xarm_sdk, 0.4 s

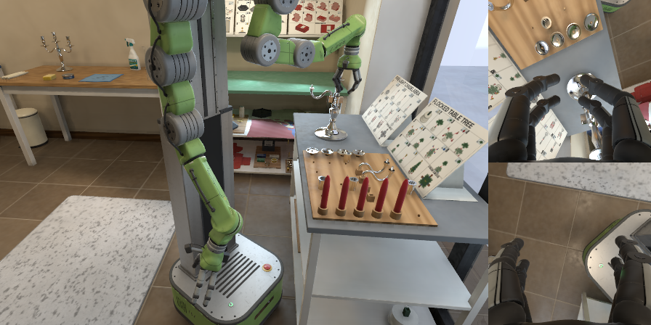R 170 -288 571, -20 -34 -92, -75 65 -8, 126, tips 18 -74 147, 18 74 147, -18 74 147, -18 -74 147. L 195 596 1020, 0 1 -100, -99 -15 0, 28, tips 19 22 147, 18 -22 147, -18 -22 147, -18 22 147. Base. Camera 701 -674 1379, -57 66 -49, 76 65 -1
right.set_servo_cartesian([170.3, -288.4, 570.5, -175.1, -23.0, -133.0])
right.set_gripper_position(850)
right.move_thumb(18.4, -73.9, 146.7)
right.move_index(18.4, 73.8, 146.7)
right.move_middle(-18.4, 73.7, 146.7)
right.move_ring(-18.4, -73.7, 146.7)
left.set_servo_cartesian([195.0, 595.8, 1019.6, -179.8, 0.7, -81.3])
left.set_gripper_position(187)
left.move_thumb(18.7, 22.0, 146.6)
left.move_index(18.4, -21.8, 146.8)
left.move_middle(-18.4, -22.0, 146.5)
left.move_ring(-18.4, 21.9, 146.9)
base.move(0.0, 0.0, 0.0)

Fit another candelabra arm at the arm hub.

right.set_servo_cartesian([170.6, -288.6, 570.5, -175.1, -22.9, -133.0])
right.move_thumb(18.4, -73.8, 146.7)
right.move_index(18.4, 73.6, 146.7)
right.move_middle(-18.4, 73.6, 146.7)
right.move_ring(-18.4, -73.6, 146.7)
left.set_servo_cartesian([274.6, 546.3, 975.7, -179.8, 0.1, -49.6])
left.set_gripper_position(185)
left.move_index(18.4, -21.9, 146.7)
left.move_middle(-18.4, -22.1, 146.5)
left.move_ring(-18.4, 22.0, 146.8)
base.move(0.0, 0.1, 0.0)
